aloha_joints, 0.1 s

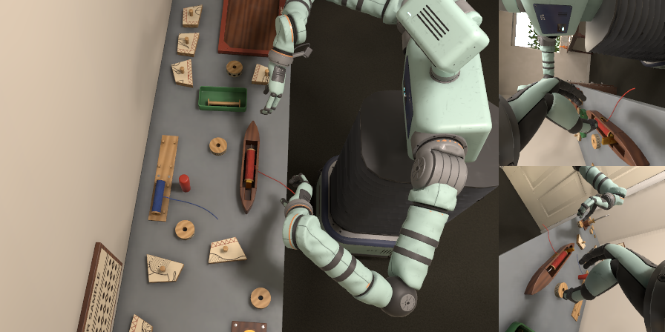R joints 89 47 -51 110 102 -73 2, 514 21 175, 34 9 -94, -4 100 8, 55, tips 13 5 105, 17 73 105, 3 73 105. L joints 26 68 10 115 152 -100 -61, 437 267 137, 41 -38 -83, 49 86 -15, 40, tips 12 -13 104, 17 -65 105, 3 -66 105. Torso joints 142. Base. Camera 550 690 1213, 0 -41 -91, -100 -7 4
[0.446, 1.182, 0.177, 2.007, 2.649, -1.744, -1.057, 0.50, 0.012, -0.013, 0.104, 0.017, -0.065, 0.105, 0.003, -0.066, 0.105, 1.558, 0.828, -0.895, 1.911, 1.785, -1.267, 0.043, 0.68, 0.013, 0.005, 0.105, 0.017, 0.073, 0.105, 0.003, 0.073, 0.105, 0.142, 0.000, 0.000, 0.000]

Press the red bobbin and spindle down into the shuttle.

done
